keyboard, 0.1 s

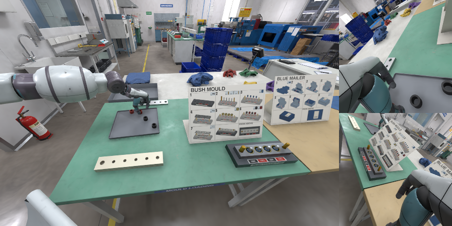R 802 340 231, -1 100 0, -69 -1 72, 45, tips 21 13 153, 21 103 155, 9 54 93. L -175 456 594, 0 100 0, -63 0 -78, 30, tips 22 -23 153, 21 -93 155, 9 -54 93. Base. Head 26 39. Camera 1374, 0 64 77, 100 0 0

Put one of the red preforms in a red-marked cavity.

L> a9 f4 w8 e1 x1
